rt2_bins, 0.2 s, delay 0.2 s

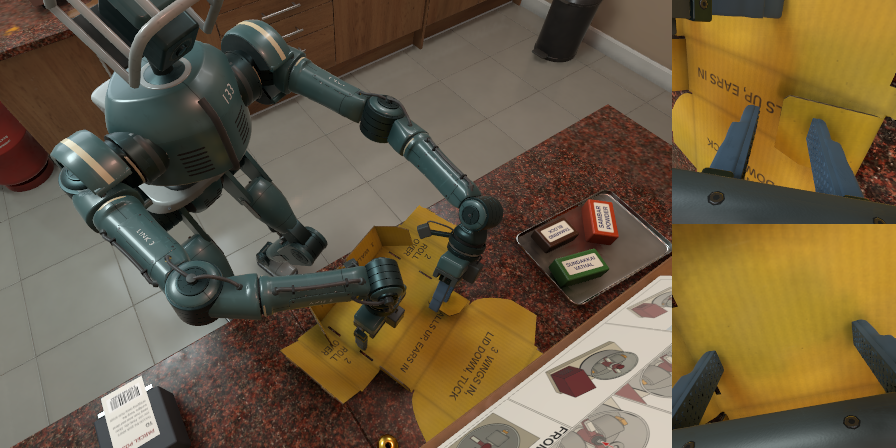R 571 -47 15, 0 0 -100, 1 100 0, 105. L 650 61 46, 7 -54 -84, 5 84 -53, 40. Base. Camera 713 -310 849, -37 41 -84, 79 62 -5

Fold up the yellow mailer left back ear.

0 128 128 128 128 128 128 11 124 149 141 148 126 131 163 128 128 128
